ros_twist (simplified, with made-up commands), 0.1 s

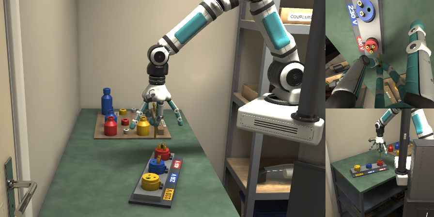R 434 334 165, 0 -1 -100, 82 -58 1, 5, tips 0 -10 145, 100 -33 140, 6 9 146, -6 9 146, -89 -29 145. Base. Camera -265 1391 581, 51 -81 -27, -84 -55 4

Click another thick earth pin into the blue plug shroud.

twist: {linear: {x: -0.136, y: 0.215, z: -0.025}, angular: {x: 0.01, y: -0.04, z: -0.48}}
gripper: {position: 0.031}
thumb: {thumb_x: 0.000, thumb_y: 0.000, thumb_z: 0.000}
index: {index_x: 0.000, index_y: 0.000, index_z: 0.000}
middle: {middle_x: 0.000, middle_y: 0.000, middle_z: 0.000}
ring: {ring_x: 0.000, ring_y: 0.000, ring_z: 0.000}
little: {little_x: 0.000, little_y: 0.000, little_z: 0.000}
cmd_vel: {linear: {x: 0.000, y: 0.000}, angular: {z: 0.00}}
